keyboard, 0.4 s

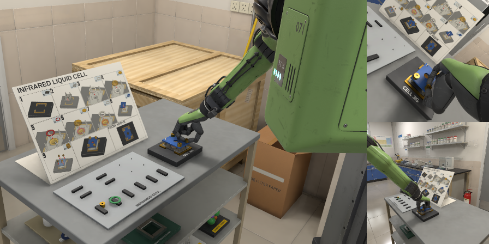R 55 613 1144, 0 100 0, -91 0 42, 2, tips 16 35 106, 20 59 108, 6 45 69, -10 41 62. Base. Camera 658, 3 42 91, 100 -7 0

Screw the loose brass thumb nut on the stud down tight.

> z3 thumb 0 -7 2 index -2 10 2
